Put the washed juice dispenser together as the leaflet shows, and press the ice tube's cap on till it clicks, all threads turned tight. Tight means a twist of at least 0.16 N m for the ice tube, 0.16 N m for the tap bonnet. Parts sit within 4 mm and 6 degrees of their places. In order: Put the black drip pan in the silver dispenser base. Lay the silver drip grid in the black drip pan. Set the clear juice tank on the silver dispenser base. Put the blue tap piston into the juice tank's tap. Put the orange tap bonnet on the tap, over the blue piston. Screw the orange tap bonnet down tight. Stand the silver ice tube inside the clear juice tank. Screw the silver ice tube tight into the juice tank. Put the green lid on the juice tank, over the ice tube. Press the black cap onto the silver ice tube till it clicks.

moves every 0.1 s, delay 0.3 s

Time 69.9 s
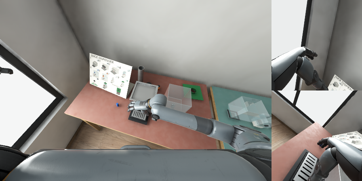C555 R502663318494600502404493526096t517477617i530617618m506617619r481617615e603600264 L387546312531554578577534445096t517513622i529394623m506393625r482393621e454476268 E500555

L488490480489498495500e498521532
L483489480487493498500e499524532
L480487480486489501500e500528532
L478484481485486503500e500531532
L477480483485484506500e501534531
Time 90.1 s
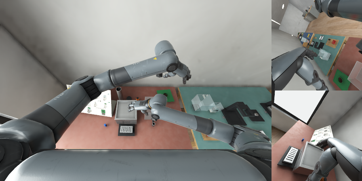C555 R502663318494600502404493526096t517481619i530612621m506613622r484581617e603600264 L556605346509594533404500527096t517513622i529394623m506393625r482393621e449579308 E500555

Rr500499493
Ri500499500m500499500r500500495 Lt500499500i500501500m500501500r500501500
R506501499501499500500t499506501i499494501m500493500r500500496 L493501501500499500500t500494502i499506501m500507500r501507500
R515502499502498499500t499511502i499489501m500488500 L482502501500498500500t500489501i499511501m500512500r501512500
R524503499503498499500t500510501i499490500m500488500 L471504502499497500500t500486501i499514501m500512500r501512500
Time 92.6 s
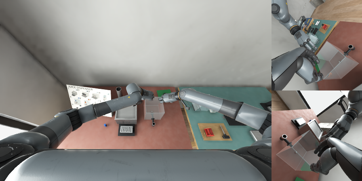C555 R558675347500594533400500500034t517521624i526572625m506572624r487540567e616578269 L519667347500595532400500500034t517479624i526428625m506428625r485428621e424606283 E500555

R500500499 L500504500
hold
hold
hold
hold
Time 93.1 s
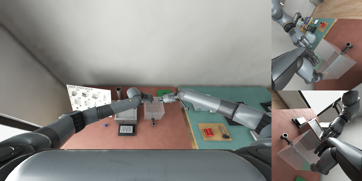C555 R558677347500594533400500500034t517521623i526572625m506572624r487540567e615580269 L520678347500595532400500499034t517479624i526428625m506428625r485428621e428608282 E500555

R500509495t500504500i500497500m500497500 L500509494t500496500i500505500m500504500r500504500
R500518490t500505500i500495500m500496500 L500519490t500494500i499506500m500505500r500505500
R500522490m500495500 L500523490i499506500m500505500r500505500
R500521493501500500500t500504500i500495500m500496500 L500521493501500500500t500495500i500505500m500505500r500505500
R500521496t500504500i500495500m500496500 L500521495t500497499i500503499m500501499r500504500
R500519498m500497500 L500520499t501489497i499507498m500504499
R499516500i500499500r500500499e492509504 L500518500t500499500i500502500m500501500
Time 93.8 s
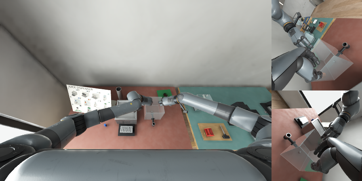C555 R558685344500594534400500500025t517526623i525568625m506568624r487540567e614583268 L520685343500595532400500499023t517473624i525434625m506433625r486433621e429610279 E500555

R500514500e493507504 L500515500t500494499i500504500m500502500
R500509500t500502500i500499500m500499500 L500508500t501489497i500506498m500504499
Rt500506498i500496499m500497499r500500498 L500502500t500503501i500497501m500500501
Rt500501500i500499500m500499500r500500501 Lt499507502m500499501
Ri500501500m500501500r500500501 Lt499510502
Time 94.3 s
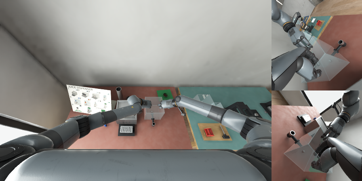C555 R558694343500594534400500500018t517529623i525564625m506564624r487540566e609590268 L520695342499595532400500498013t517467623i525439624m506436624r486436621e433612278 E500555

Rt500499501i500499501m500499501 Lt499500501i500503500m500503500r500503500
Rt500503500i500496500m500496500 Lt500495500i499507500m500505500r500505500
Rt500504500i500495500 Lt500494500m500505500r500505500
Rt500504500i499494500m500495500 Lt500494500i499507500m500506500r500505500
Rt500504500i500495500m500496500 Lt500495500i499506499m500506500r500505500
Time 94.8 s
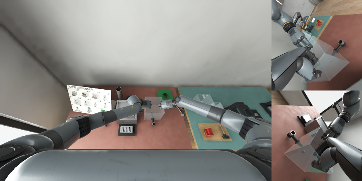C555 R558695343500594534400500500014t517531623i525562625m506562625r487540567e609590269 L520695342499595532400500499014t516469624i525439625m506438625r486438621e434612278 E500555

Rt500504500i499494500m500496500 Lt500495500m500506500r500506500
Rt500504500m500495500 Lt500499500m500501500r501506500
Rt500499500i500499499m500495500 Lt501489496i499509497m500503498r501507500
Rt501509497i500494497m500497498r500500499 Lt503478490i499514494m500505496r500504498
Rt502520492i499489495m500493495r500500497 Lt504471486i499518492m500508495r501506497
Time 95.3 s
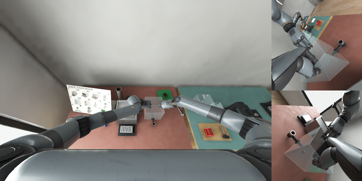C555 R558695343500594534400500500002t517537623i524555625m506556624r487540567e609590269 L520695342500595533400500499000t516462624i524446625m506446625r487445621e434612278 E500555

Rt503528487i499485494m500489493 Lm500507496r501507497
Rt503526488r500500497 Lr500505498
R500499500r500500497 Lr500506497
Rr500500497
Rt504525489r500500497
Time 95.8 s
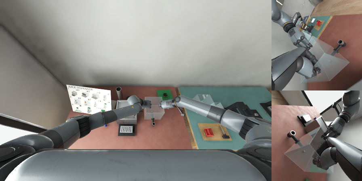C555 R558695343500594534400500500000t516539623i524553625m506553624r487540564e609590268 L520696342500595532400500499000t516461623i524447625m506447624r487447622e434612278 E500555

hold
Ri499485493r500501497
hold
hold
Rr500501498
hold
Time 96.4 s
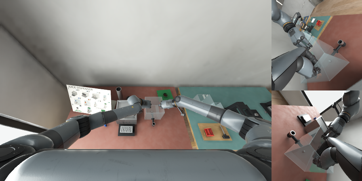C555 R558695343500594534400500500000t516539623i524553625m506554624r487541560e609590268 L520696342500595532400500499000t516461623i524447625m506447624r487447621e434612278 E500555

hold
R499486500 L499487499
R499472500 L498473499
R496462500 L496463499
R491456498 L491456498
R487452497 L487452497
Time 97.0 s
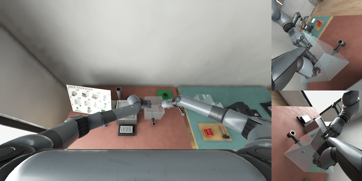C555 R558691343500594534400500500000t516539623i524553625m506554624r486542556e610589268 L519692342499595532400500499000t516461623i524447625m506447624r487447621e432612277 E500555

R484450497e513470499 L483450497
R481450497e510473500 L481450497
R479449498e508476499 L479449498
R476451497e505481500 L476451497
R473452497e503484502 L473452497
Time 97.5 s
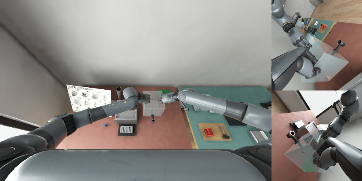C555 R553669343500594534400500500000t516540623i524553625m506554624r486542556e618574267 L514670341500594533400500499000t516461623i524447625m506447624r487447621e419608278 E500555

R468457496 L468456496
R463461495 L463460496
R457466495 L457466495499500500500
R453472494 L453472494e466474481
R451478494t505525488r500501500 L451478494e467472476
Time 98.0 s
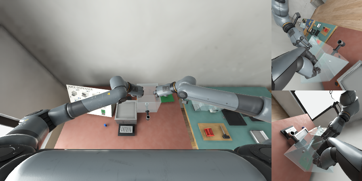C555 R537641341500594534400500500000t516539623i524553625m506554624r486542556e621564268 L498642340500594533400500499000t516461623i524447625m506447624r487448621e402597277 E500555

R450482493 L449482494
R451486493 L450487495
R454490494500501500500 L454491495
R463493495 L463493496
R474494496 L474494497
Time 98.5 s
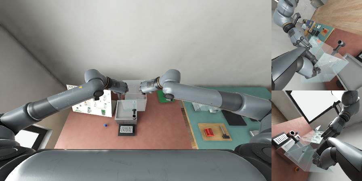C555 R514629338500594534400500500000t517539623i524553625m506554624r486543556e614572277 L475630336500595532400500499000t516461623i524447625m506447624r487448621e383582266 E500555

R487496497 L487496498
L497498499t505473488m500506498
hold
hold
hold
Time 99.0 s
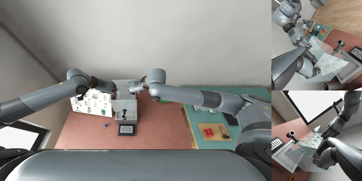C555 R497626335501594534400500501000t517539623i524553624m506554624r486543556e603580287 L458627334500595532400500499000t516461623i524447625m506447624r487448621e376569256 E500555

hold
R499500499 L498499499
hold
hold
L500499500
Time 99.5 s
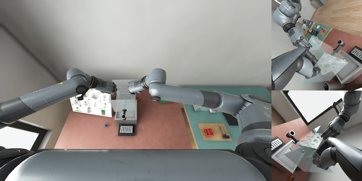C555 R496626335500594534400500501000t517539623i524553625m506554624r486543556e603580286 L458627334500595532400500499000t517461623i524447625m506447625r487448621e375569256 E500555

hold
hold
R500501499500500500500 L499501499
R500506499e501506501 L499506499e500507500
R501514499e501515501 L500514499e500515500
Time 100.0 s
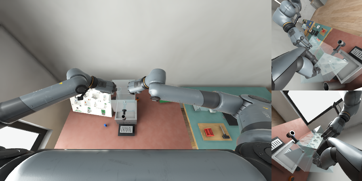C555 R496626335500594534400500501000t517540623i524553625m506554624r486543556e603581286 L457627335500595532400500499000t517461623i524447625m506447625r487448621e375569256 E500555

R501521499e501521500 L500520499e500521500
R501525500e500523499 L500524500e500523500
R501525500e500523499 L500525500e501524500
R500522499e500522499 L499522499e500522500
R500519499e500521500 L499519499e500520500
